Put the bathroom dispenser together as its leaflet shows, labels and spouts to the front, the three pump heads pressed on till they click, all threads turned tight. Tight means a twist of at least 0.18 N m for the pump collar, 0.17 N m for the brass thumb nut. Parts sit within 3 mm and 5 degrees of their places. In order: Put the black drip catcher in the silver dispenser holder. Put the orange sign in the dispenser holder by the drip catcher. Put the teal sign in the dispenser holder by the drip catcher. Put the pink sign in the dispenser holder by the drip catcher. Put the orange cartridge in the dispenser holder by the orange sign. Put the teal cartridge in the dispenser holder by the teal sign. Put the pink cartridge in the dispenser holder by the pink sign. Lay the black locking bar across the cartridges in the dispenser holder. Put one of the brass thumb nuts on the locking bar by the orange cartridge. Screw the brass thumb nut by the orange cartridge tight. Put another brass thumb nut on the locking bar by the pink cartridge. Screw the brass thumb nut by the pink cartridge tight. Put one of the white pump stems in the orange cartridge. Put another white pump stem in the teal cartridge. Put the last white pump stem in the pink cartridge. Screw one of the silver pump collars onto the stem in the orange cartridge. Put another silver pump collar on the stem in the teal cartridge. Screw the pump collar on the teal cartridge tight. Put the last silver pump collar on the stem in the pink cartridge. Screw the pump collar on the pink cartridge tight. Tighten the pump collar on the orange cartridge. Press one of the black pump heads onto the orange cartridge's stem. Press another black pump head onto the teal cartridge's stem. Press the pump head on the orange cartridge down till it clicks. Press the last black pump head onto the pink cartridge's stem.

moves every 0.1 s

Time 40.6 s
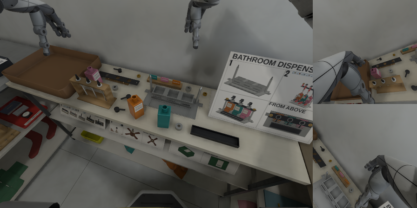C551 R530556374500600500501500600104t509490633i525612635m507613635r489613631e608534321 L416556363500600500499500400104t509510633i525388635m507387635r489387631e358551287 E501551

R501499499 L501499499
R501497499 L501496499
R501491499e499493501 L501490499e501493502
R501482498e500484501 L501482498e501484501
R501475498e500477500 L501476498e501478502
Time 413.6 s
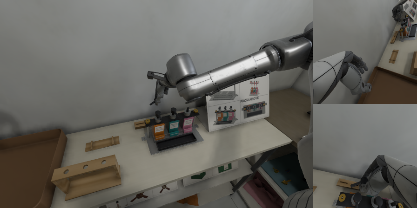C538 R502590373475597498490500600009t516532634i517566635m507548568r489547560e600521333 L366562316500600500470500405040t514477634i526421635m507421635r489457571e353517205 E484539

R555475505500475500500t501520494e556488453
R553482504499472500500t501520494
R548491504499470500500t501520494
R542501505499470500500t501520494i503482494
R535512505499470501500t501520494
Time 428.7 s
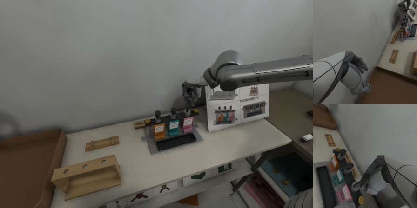C538 R537597377499600500422499563000t517540632i520553632m507549567r489547560e626522310 L366562316500600500470499405040t514477634i526421635m507421635r489457571e353516205 E484539

Rt501519493
Rt501519493
Rt501519493
R500497499t501518493i502482490
R500490499t501518493
R499481498t502519493
R496471496501500500500t502519494
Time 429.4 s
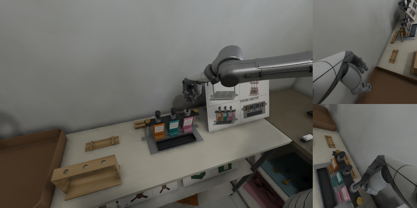C538 R537593377499600500422499563000t517540632i520552632m507549567r489547560e626521310 L366562316500600500470499405040t514477634i526421635m507421635r489457571e353516205 E484539

R491463494502500501500t502519494
R484461489504499501500t502519493
R475466484505499501500t502519493e495489501
R466483480507499502500t502521492i503480489e492494508
R461501477508500502500t503524490i504477487e490503515
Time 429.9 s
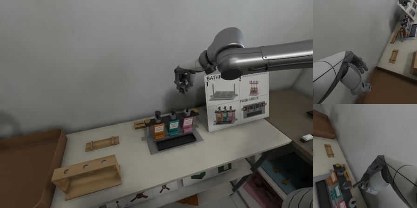C538 R526577371497600508422492562000t517540633i520552632m507549567r489547560e625517309 L366562316500600500470500405040t514477634i526421635m507421635r489457571e353516206 E484539

R460515476509500502500t503527488i504474485e488512522
R462522476509499503500t504528487i506473484e486519526
R462525476508499504500t503528487i506473483e481524531
R462525476508499504500t504528487e477526533
R464523478507500503500t503528488e470511532
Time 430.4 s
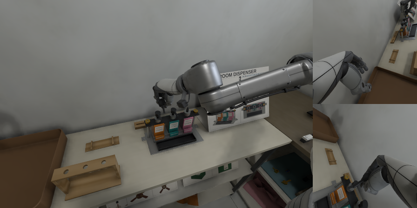C538 R502588358492597525422478559000t517541632i519552632m507549567r489547560e615526323 L366562316500600500470499405040t514477634i526421635m507421635r489457571e353516205 E484539

R467521479507500503500t503528487e461493529
R466521478508499503500t503528487e453490530
R465524477508499503500t504529487i506474484e448506533
R466529479507500503500t504529487e447526533
R470534482506501503500t504530487
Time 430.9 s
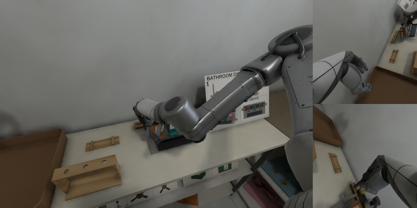C538 R484602347487592538424467555000t517541633i519550632m507549567r489547560e591528340 L366562316500600500470500405040t514477634i526421635m507421635r489457571e353516206 E484539

R476540485505500502500t504530486i506473483
R480543487504500502500t504530487e461548516
R485546489504500501500t502522492i504480489e468547512
R489547491503500501500t502521493i504481490e474546506
R493543494502500501500t503524491i505479488e482540502
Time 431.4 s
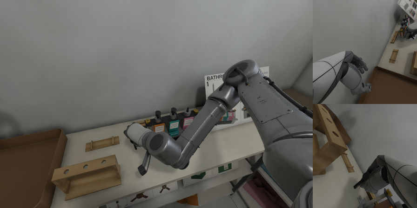C538 R474626342485589544425461553000t517540634i519551632m507549567r489547560e572553348 L366562316500600500470500405040t514477634i526421635m507421635r489457571e353517205 E484539

R496535496t502520492i503482490e487532499
R499525498t502514495i503487494r500500499
R500517499t502517494i503483492
R501513499t502521492i504480490
R501509499t503522491i505479488r500500501
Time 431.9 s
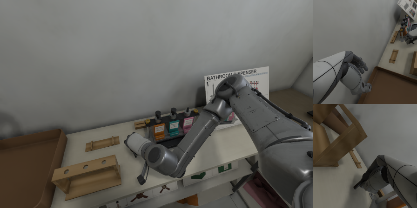C538 R473637341485588544425461553000t517540634i519550633m507549567r489547559e568565348 L366562316500600500470500405040t514477634i526421635m507421635r489457571e353516205 E484539

R502507500t503523491i504479488
R501505500t503523491
R501502500t503523491i504480489
R501501499t503523491
Rt503523491e498498501
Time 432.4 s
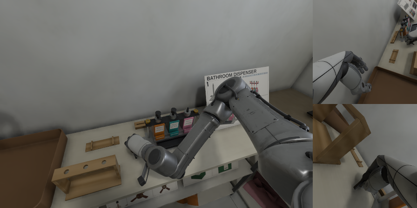C538 R473640341485588544425461553000t517540634i519550633m507549567r489547560e568567347 L366562316500600500470500405040t514477634i526421635m507421635r489457571e353516205 E484539

Rt503524491i504479488
Rt503527489i505475485
Rt504531486i506473482
Rt504530487i506473483
Rt501514496i502487494
Rt500499500i500501500
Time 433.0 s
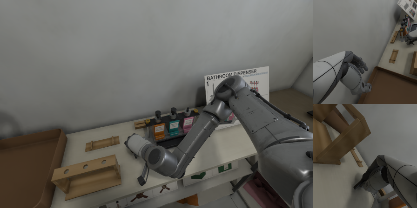C538 R473640341485588544425461553000t517540634i520550633m507549567r489547560e568567348 L366562316500600500470500405040t514477634i526421635m507421635r489457571e353516205 E484539

hold
Rt500499500i499500500
Rt500498500i500500499
Rt500497500i500501499
Rt499493500i499507500m500499502r500499502
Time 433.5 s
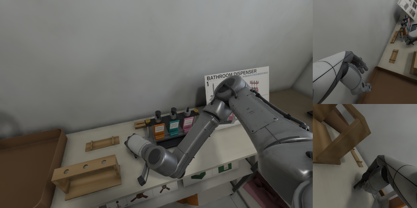C538 R473640341485588544425461553000t517539633i519553633m507549568r489547560e568567347 L366562316500600500470500405040t514477634i526421635m507421635r489457571e353516205 E484539

Rt498488501i498514502m500501504r500498505
Rt497482501i498518503m500500505r500499506
Rt496478501i498516502m500498508r500499506
Rt496478501r500499505
Rt497479501i500505500m500500503r500498504
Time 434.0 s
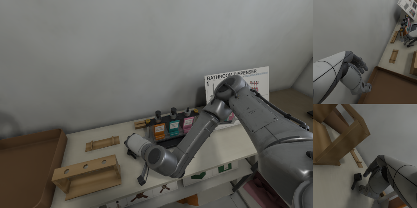C538 R473639342485588544425460553017t515528632i516575635m507547577r489544569e568566348 L366562316500600500470500405040t514477634i526421635m507421635r489457571e353516206 E484539

Rt497480501i500502500m500500502
Rt497481501m500500502
Rt497481501r500500501
Rt497481502m500500502
Rt497481502
hold
R503503499
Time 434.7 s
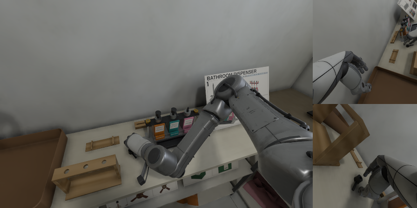C538 R473639342485588544425461553022t514524633i516576635m507547580r489543571e568566348 L366562316500600500470500405040t514477634i526421635m507421635r489457571e353516206 E484539

Rt497482502
R503503500
Rt497484502
R503503500
hold
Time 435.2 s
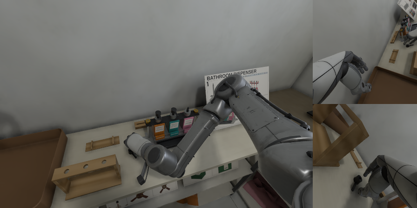C538 R473638342485588544425461553024t514522635i516576635m507547580r489543571e568565348 L366562317500600500470500405040t514477634i526421635m507421635r489457571e353516206 E484539

Rt498485500
R504503500t498486500
hold
hold
R502491500500501500500t498486500i500502500
R502477500498501501500e504481502
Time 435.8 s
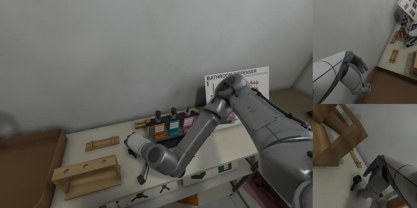C538 R473637341485589544425461554033t512513635i516577635m507547580r489543571e568565348 L366562316500600500470500405040t514477634i526421635m507421635r489457571e353516206 E484539

R499459500496502502500t500500499e505467503
R497447499493503502500t502512500e507459501 Le499501502
R497443499488505504500t502514500e513455499
R498445500483507507500e518454495
R499452501480509509500t501505499e522462493
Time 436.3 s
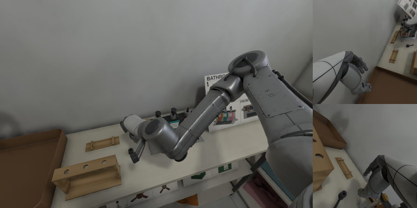C538 R472612341482594528432467566026t514521635i517578635m507547580r489543571e574544348 L366562316500600500470500405040t514477634i526421635m507421635r489457571e353517205 E484539

R500461502478510511500e524473491
R501477501478511514500e524492492
R502494501478512516500
R502515502479513517500
R503533502481514518500
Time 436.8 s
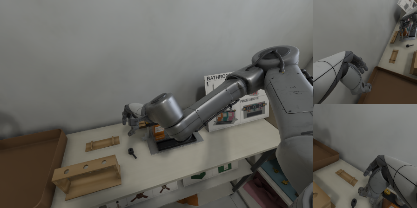C538 R471602341463593497452483586023t514523634i517578635m507547580r489543571e587544344 L366562316500600500470500405040t514477634i526421635m507421635r489457571e353517206 E484539

R503547501484514518500e520570491
R504554500486513517500e517572486
R503551498490511514500e513567483
R503544498493509511500e510559481
R502532498496506508500e507542484
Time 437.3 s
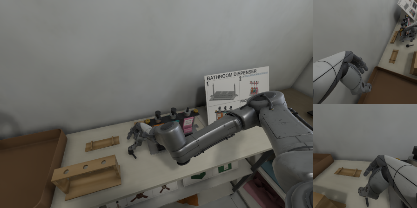C538 R470626340437576486476498597023t514523634i517578636m507547580r489543571e595578337 L366562316500600500470500405040t514477634i526421635m507421635r489457571e353517205 E484539

R502522499497504506500e505527488
R501511499
hold
hold
R501499500
R501500500
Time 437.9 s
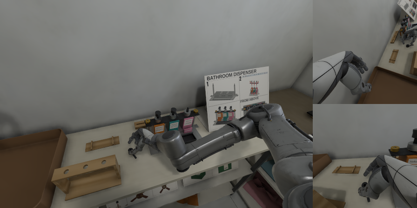C538 R470634340431571486481500598023t514523634i517578636m507547580r489543571e596585334 L366562316500600500470500405040t514477634i526421635m507421635r489457571e353517205 E484539

R501505499
R501511498
R501512499
R501511500
R501509499500499501500
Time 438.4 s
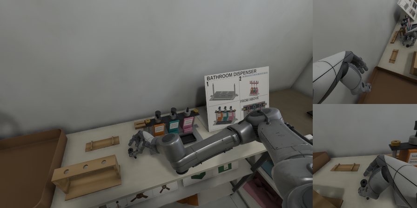C538 R470638340431571486481500598023t514523634i517578635m507547580r489543571e596589332 L366562316500600500470500405040t514477634i526421635m507421635r489457571e353517205 E484539

R501507499
hold
R501500499
Re498497502
hold
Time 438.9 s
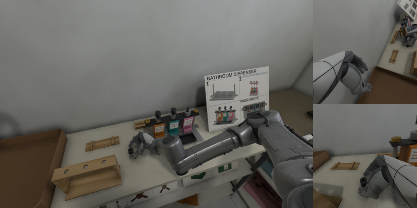C538 R470641340431571486480500598023t514523634i517578635m507547580r489543571e596590331 L366562316500600500470500405040t514477634i526421635m507421635r489457571e353517205 E484539

hold
hold
hold
R502499500
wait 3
Rt500502500i499496500
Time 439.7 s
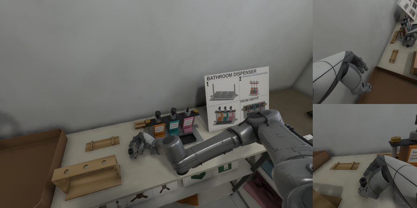C538 R471641340431571486480500598023t514523634i517578636m507547580r489543571e596590331 L366562316500600500470500405040t514477634i526421635m507421635r489457571e353517205 E484539

Rt501503500i500495500
Ri500495500
Rt500503501i500494500
Rt500503501i500495500
Rt500504500i500494500
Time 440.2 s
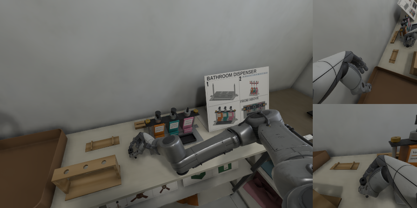C538 R471641340431571486480500598015t515528635i516570636m507547580r489543571e596590331 L366562316500600500470500405040t514477634i526421635m507421635r489457571e353517205 E484539

Rt501506500i500494500
Rt501506500i501494500
Rt500502500
Rt500504498i501494498m500500499r500500499
Rt501509497i502490496m500500497r500500497
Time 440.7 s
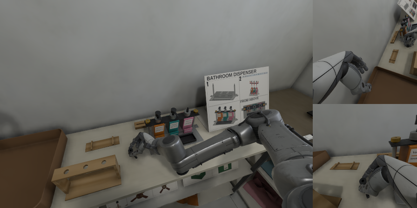C538 R471641340431571486480500598010t515530634i517565636m507547580r489543571e596590331 L366562316500600500470500405040t514477634i526421635m507421635r489457571e353517205 E484539

Rt501514496i502487495m500500496
Rt501514496r500500497
Rt501514496m500500497r500500497
Rt501514497m500500497r500500497
Rt501513497m500500497r500500497
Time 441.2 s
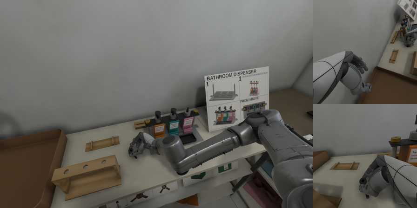C538 R471641340431571486480500598009t515531634i517564635m507547574r489544566e596590331 L366562316500600500470500405040t514477634i526421635m507421635r489457571e353517205 E484539

Rt501513497m500500497r500501497
R502495499t501514496m500500497r500501497
R502488499
R503482497501497498500t501514496m500500497r500501498
R505478494502491495500
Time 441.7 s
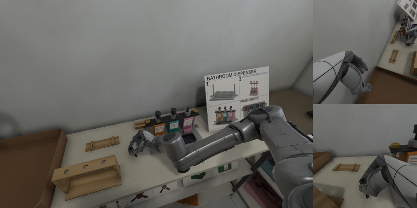C538 R471636339433572484477500597009t515531634i517565635m507548570r489545562e597586332 L366562316500600500470500405040t514477634i526421635m507421635r489457571e353517205 E484539

R507480485505484491500e501457515
R508487474508477488500t501513497m500501498r500501499e498455515
R508493467511472488500e495458513
R507497462512471488500
R507500461514471489500
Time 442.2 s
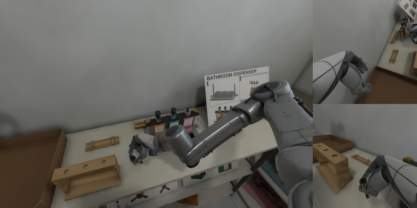C538 R476631324459588475436492577009t515531634i517564635m507549568r489546561e595566339 L366562316500600500470499405040t514477634i526421635m507421635r489457571e353517205 E484539

R509502463515471491500
R512502468515472492500
R516502474515472492500e491473506
R520502481516472493500e493468505
R525502488516473494500
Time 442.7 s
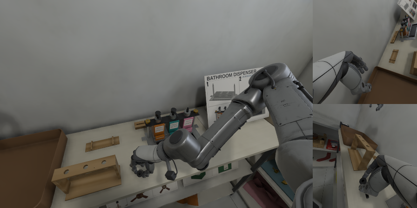C538 R485633311481598488406486532009t515531634i517564635m507549568r489546561e591554342 L366562316500600500470500405040t514477634i526421635m507421635r489457571e353517205 E484539

R529502495517474494500
R533502502518474495500
R537502508519473496500
R540502513519474497500
R541502517519474499500
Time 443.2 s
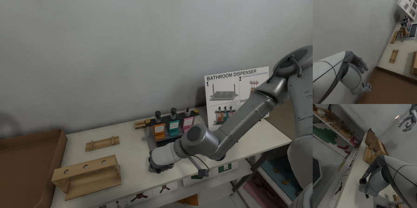C538 R503634315486598516402490480009t515531634i517564635m507549568r489546561e601540337 L366562316500600500470500405040t514477634i526421635m507421635r489457571e353517205 E484539

R542502519520474500500
R541503518520474503500
R540505517519473505500
R538507516517474506500t502514496i501489497
R534508514516474508500
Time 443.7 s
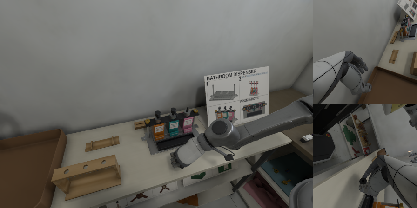C538 R520635325467587537421496439009t515531634i517565635m507549568r489546561e626544317 L366562316500600500470500405040t514477634i526421635m507421635r489457571e353517205 E484539

R529507511514475510500
R522507508511478510500
R516506505509482509500
R509505503506487507500
R505504501503492505500
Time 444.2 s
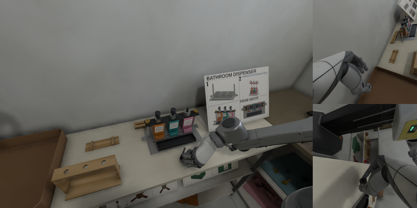C538 R530638329439571534451499413009t516532634i517566636m507549568r489546561e636554304 L366562317500600500470500405040t514477634i526421635m507421635r489457571e353517206 E484539

hold
R501500499501499501500
R500499499501500500500
hold
hold
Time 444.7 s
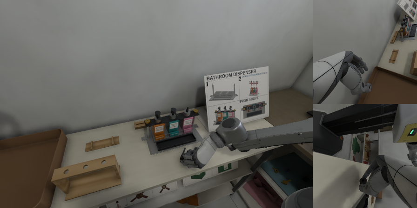C538 R530639329437570534453500412009t516532634i517566636m507549567r489546561e636556304 L366562317500600500470499405040t514477634i526421635m507421635r489457571e353517206 E484539

R500501499501500503500
R500503499501501504500
R501505499
R500504499501500501500t502512497i502487496
R500503499
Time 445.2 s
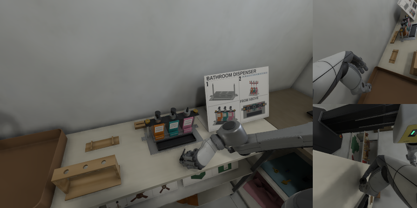C538 R530640329434567535452499412009t516532634i517566636m507549567r489546561e637558303 L366562317500600500470499405040t514477634i526421635m507421635r489457571e353517206 E484539

R500502499
R500501499
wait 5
R500500499
hold
hold
Rt502511497
Rt501506499i501494499
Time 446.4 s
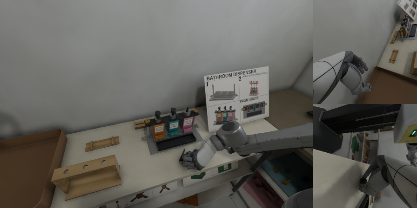C538 R530641329434567535452499412009t516532634i517565636m507549567r489546561e637559303 L366562317500600500470499405040t514477634i526421635m507421635r489457571e353517206 E484539

Rt500499500i500501500
hold
hold
Rt500499500i500501500
hold
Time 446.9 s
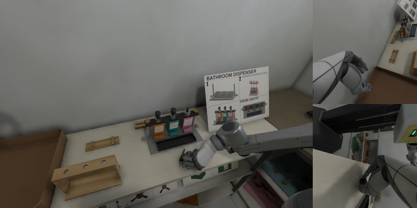C538 R530641329434567535452499412012t515530634i517568636m507549567r489546561e637559303 L366562317500600500470499405040t514477634i526421635m507421635r489457571e353517206 E484539

Rt499495500i499506500m500500501r500500501
Rt499492500i500509500m500499505r500498505
Rt499494500r500497507
Rt500498500m499499508r500498507
Rt500502500m499499508r500499505
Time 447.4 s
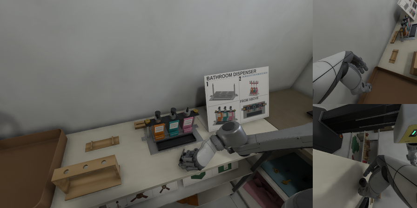C538 R530641329434567535452499412023t514523634i517577636m507547575r489543568e637559303 L366562317500600500470499405040t514477634i526421635m507421635r489457571e353517206 E484539

Rr500500503
Rr500500502
Rm500501501
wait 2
R501498498t500499500i500501499m500500501
R502497498t500498500
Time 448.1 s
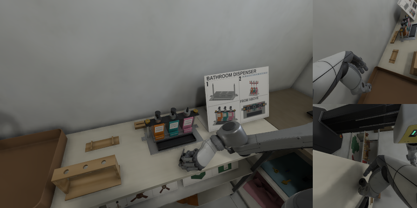C538 R530641329434567535452499412021t514525634i517577635m507547580r489543571e637559303 L366562317500600500470499405040t514477634i526421635m507421635r489457571e353517206 E484539

R504495497
R506493496i499501500
R509490495
R511487493
R511484493
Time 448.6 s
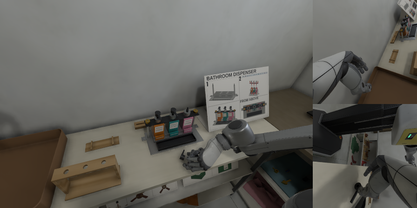C538 R534636326434567535452499412023t514523634i516579635m507547580r489543571e639554299 L366562317500600500470499405040t514477634i526421635m507421635r489457571e353517206 E484539

R510484494
R506490496
hold
R500499499
hold
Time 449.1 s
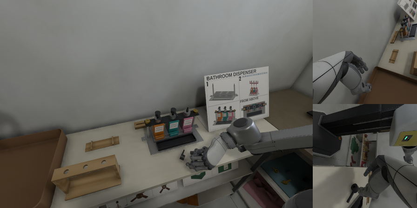C538 R536632325434567535452499412023t514523634i516579635m507547580r489543571e640549296 L366562317500600500470499405040t514477634i526421635m507421635r489457571e353517206 E484539

R499498499
R491494496504499502500
R480489492509498503500
R468485487514494503500
R461482482517489503500e490506519 Le500500502
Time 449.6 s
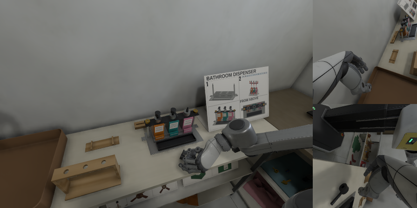C538 R525627322429559540458511410023t514523634i516579635m507547580r489543571e640551298 L366562317500600500470499405040t514477634i526421635m507421635r489457571e353517206 E484539

R462484480517483499500
R467489479515479494500
R476495482512478490500
R484500484510478488500
R491503487508479486500
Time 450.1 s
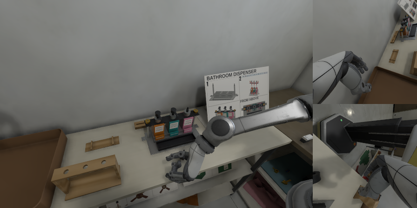C538 R511624311424559527497537407023t514523634i516579635m507547580r489543571e627548316 L366562317500600499470499405040t514477634i526421635m507421635r489457571e353517206 E484539

R495504490508480485500
R497504492508480486500
R498504493507480487500
R500503494507479487500
R502501495507479488500e465490523
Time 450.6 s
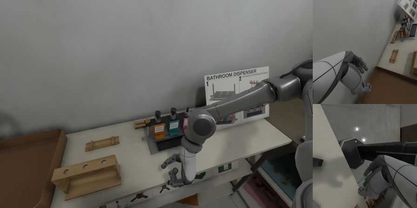C538 R510626307432573509539546421023t514523634i516579635m507547580r489543571e609543332 L366562316500600500470499405040t514477634i526421635m507421635r489457571e353517205 E484539

R502499497506479489500e466487521
R503498498505478489500
R504497500505477489500
R504495502504477489500
R504492503504477488500
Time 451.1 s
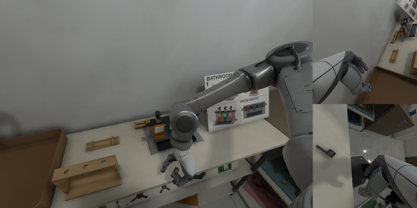C538 R512626306445583493572543446023t514523634i516579635m507547580r489543571e593537341 L366563316500600500470499405040t514477634i526421635m507421635r489457571e353517205 E484539

R504491505503476488500
R504491507502475488500
R505492509502474488500
R507494511502473488500e465488507
R509496514500473488500
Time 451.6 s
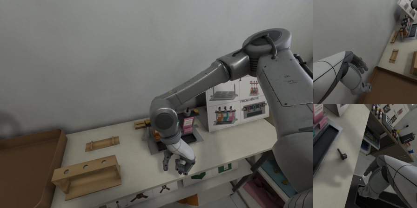C538 R516622310474593475597525494023t514523634i516579635m507547580r489543571e576531345 L366562316500600500470499405040t514477634i526421635m507421635r489457571e353517205 E484539

R510499517498472488500
R511503520497471488500
R512506523495472488500
R513509524493473487500
R513512525491473486500
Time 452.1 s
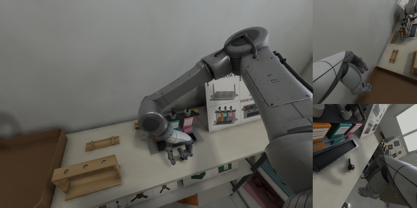C538 R522624321508593463592508538023t514523634i516579635m507547580r489543571e564531347 L366562316500600500470499405040t514477634i526421635m507421635r489457571e353517205 E484539

R512514525490475486500e476508504
R511514523490479486500e475509503
R510512519492484488500e473505501
R508509513494489491500e476501500
R505506509496492493500e481499500
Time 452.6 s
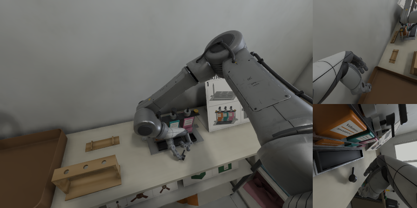C538 R529631332543579457573498568023t514523634i516579635m507547580r489543571e551534348 L366562316500600500470500405040t514477634i526421635m507421635r489457571e353517205 E484539

R503503504e490500500
Re497501500
R502499500500500500500
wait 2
R501500499
hold
